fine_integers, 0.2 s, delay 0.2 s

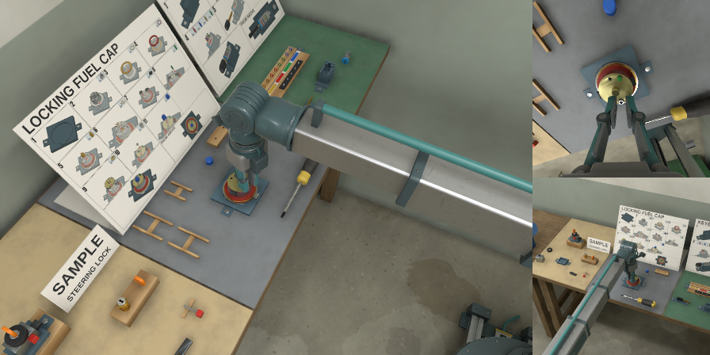R 772 -382 56, 1 -1 -100, -76 -65 0, 14. Base. Camera 748 157 828, -2 -58 -81, -100 2 1
77244,-38246,5599,28458,-13198,182,1405,0,0,0

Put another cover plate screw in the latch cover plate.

77233,-38743,7813,27587,-14903,172,1400,1,0,0
